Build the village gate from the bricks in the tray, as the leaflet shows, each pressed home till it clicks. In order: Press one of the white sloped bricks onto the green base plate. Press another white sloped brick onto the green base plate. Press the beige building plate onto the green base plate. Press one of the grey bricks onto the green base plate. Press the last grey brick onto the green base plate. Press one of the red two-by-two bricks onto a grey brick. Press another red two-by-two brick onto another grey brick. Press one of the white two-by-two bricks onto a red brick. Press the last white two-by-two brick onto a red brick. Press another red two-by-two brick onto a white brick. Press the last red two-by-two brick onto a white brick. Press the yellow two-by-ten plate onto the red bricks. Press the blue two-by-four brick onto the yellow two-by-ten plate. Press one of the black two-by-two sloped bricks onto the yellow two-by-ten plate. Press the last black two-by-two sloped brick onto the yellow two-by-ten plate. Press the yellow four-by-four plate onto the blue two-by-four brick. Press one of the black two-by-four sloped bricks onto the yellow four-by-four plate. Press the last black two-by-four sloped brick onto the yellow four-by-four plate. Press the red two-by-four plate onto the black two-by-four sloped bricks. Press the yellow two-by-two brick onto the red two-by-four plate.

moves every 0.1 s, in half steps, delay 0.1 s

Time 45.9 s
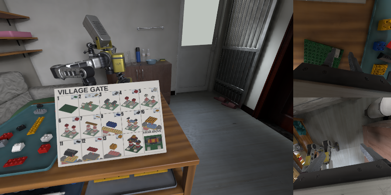C526 R328564644500600500487500599110e382526689 L415589411500600494400501504040e353539451

L431500422487478501500
L434502427487480501500
L440502435488484500500
L452502447490488499500
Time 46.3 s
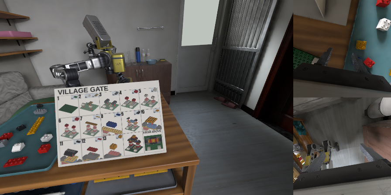C526 R328564644500600500487500599110e382526689 L400588394502599485401500489062e349540455

L467502461492490498500
L484500479
hold
hold
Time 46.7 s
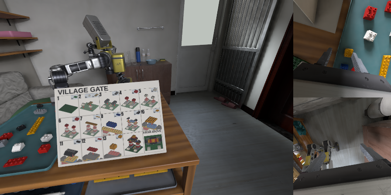C526 R328564644500600500487500599110e382526689 L392589386504598480402501482062e349540456

hold
hold
B507500500
B521500500
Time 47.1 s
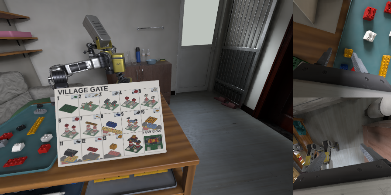C526 R328563644500600500487500599110e382526689 L392588386504598480402500482062e349540456

B537500500
L496502500 B549500500
B557500500
B560500500
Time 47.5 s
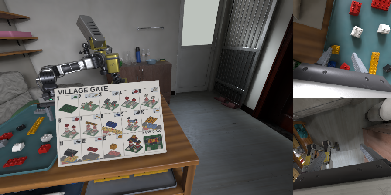C526 R312563642500600500487500599110e369526687 L376588384504598480402500482062e335540454

B559500500
B553500500
B543500500
B530500500
